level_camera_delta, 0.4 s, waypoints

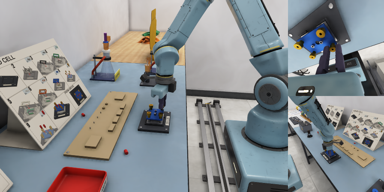R 76 398 841, -1 100 1, 41 -1 91, 15. Base. Camera 459, 0 40 92, 100 -1 0

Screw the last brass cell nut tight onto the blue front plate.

R502501496500560500490 B500500500
